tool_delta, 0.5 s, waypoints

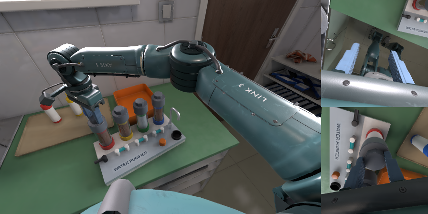R -232 353 325, 0 100 -1, -87 0 50, 36. L -336 158 111, 1 100 1, 85 -1 52, 56. Base. Camera 1362, 0 68 73, 100 0 0

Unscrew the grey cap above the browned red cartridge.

R499500500500500373490 L500500500 B500500500
